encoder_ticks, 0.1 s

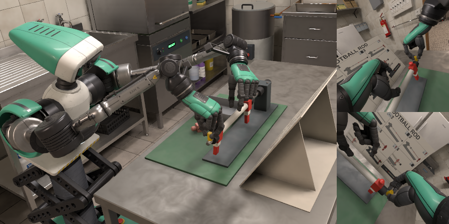R joints 125 21 -82 72 74 -82 47, 676 -39 136, 0 1 -100, 100 8 0, 7, tips 15 35 125, 24 57 125, 5 56 126, -10 43 56, -22 42 51. L joints 113 28 -63 50 110 -74 -21, 708 108 156, -5 -38 -92, -67 70 -26, 26, tips 15 -18 124, 15 -75 125, 7 -43 74, -10 -40 66, -21 -39 59. Torso joints 117. Base. Camera 1001 -807 647, -45 76 -46, 88 46 -10
3469,2285,1114,2865,2893,1111,2581,7,15,35,125,24,57,125,5,56,126,-10,43,56,-22,42,51,3329,2369,1336,2616,3295,1207,1814,26,15,-18,124,15,-75,125,7,-43,74,-10,-40,66,-21,-39,59,117,0,0,2048

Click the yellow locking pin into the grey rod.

3470,2286,1114,2865,2893,1110,2581,10,15,35,124,24,59,125,5,58,125,-10,43,56,-21,42,51,3333,2483,1303,2829,3260,1207,1912,27,15,-17,124,15,-76,125,7,-43,74,-10,-40,65,-21,-39,60,116,0,0,2048
